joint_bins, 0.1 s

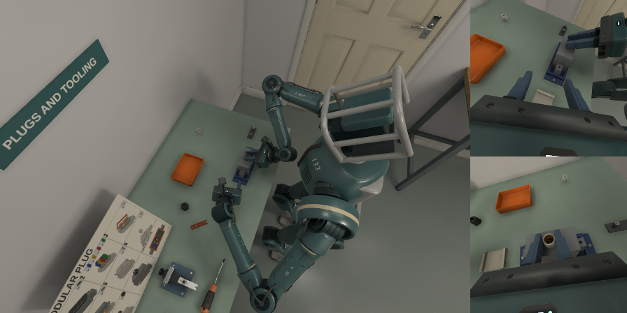R joints 89 16 -119 136 -155 106 127, 379 -61 99, 82 -3 -58, -4 -100 1, 24. L joints 28 52 -33 120 -86 61 -39, 404 107 123, 14 -81 -58, -98 -17 1, 63. Torso joints 383. Base. Camera 257 521 1096, 15 -48 -86, -94 -33 2

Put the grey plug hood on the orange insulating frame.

128 127 128 128 129 129 127 86 128 128 128 128 128 128 128 146 128 128 128 128
